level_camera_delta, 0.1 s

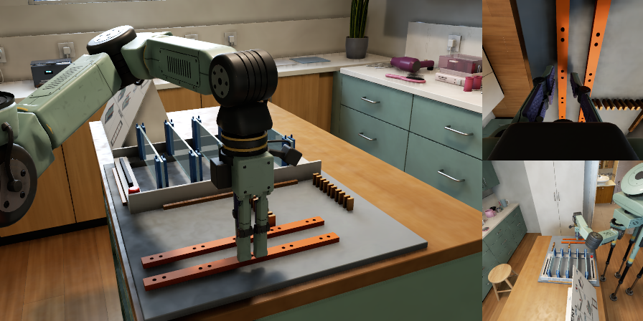R 0 356 567, 0 100 0, -37 0 93, 28. Base. Camera 405, -1 37 93, 100 3 0

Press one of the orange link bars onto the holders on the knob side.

R500502500500500500500 B500500500
